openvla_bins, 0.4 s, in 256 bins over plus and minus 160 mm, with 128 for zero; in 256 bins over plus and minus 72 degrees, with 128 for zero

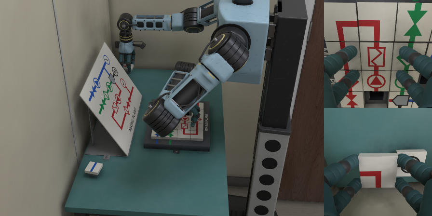R -164 -199 2002, 0 82 57, -18 56 -81, 43, tips 18 -30 131, 19 30 131, -19 30 131, -19 -30 131. L 86 49 1649, 1 83 56, -100 -4 8, 52, tips 19 34 130, 19 -34 131, -19 -34 131, -19 34 130. Base. Camera 1808, -1 -83 -56

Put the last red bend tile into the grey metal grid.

161 148 91 128 107 113 64 128 130 126 128 125 126 128 125 126 128 131 126 113 135 134 128 128 128 122 128 129 129 128 128 128 128 128 128 128 128 129 128 128 128
